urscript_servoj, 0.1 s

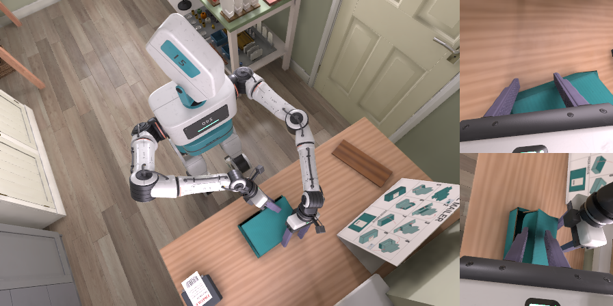R joints 121 14 -119 97 91 -39 -9, 549 57 919, 45 38 -81, 87 0 49, 38. L joints 93 13 -105 44 117 -56 22, 694 52 836, 27 -40 -87, -12 -91 39, 80. Torso joints 259. Base. Camera 682 -133 1954, -39 14 -91, 53 84 -9
servoj([2.1037, 0.2449, -2.0809, 1.6941, 1.5968, -0.6802, -0.1656]) # right
rq_move(180) # right
servoj([1.6318, 0.2215, -1.8387, 0.7767, 2.0490, -0.9839, 0.3789]) # left
rq_move(96) # left
set_torso([0.259])
set_base([0.000, 0.000, 0.0000])

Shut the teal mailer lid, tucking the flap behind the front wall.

servoj([2.1135, 0.2367, -2.1052, 1.7162, 1.5292, -0.6587, -0.1031]) # right
servoj([1.6318, 0.2244, -1.8366, 0.7812, 2.0515, -0.9871, 0.3732]) # left
